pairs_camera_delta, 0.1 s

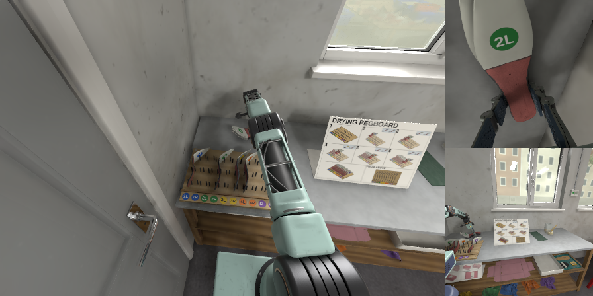R 201 -107 1064, 25 43 87, -30 -82 50, 46. Base. Head 6 49. Camera 762, 0 -66 -75

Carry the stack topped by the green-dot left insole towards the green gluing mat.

position x=+0 y=-5 z=-5 grip=-13 | base forward=+0 left=+0 turn_left=+0.0 | head pan=-0.2 tilt=-0.1
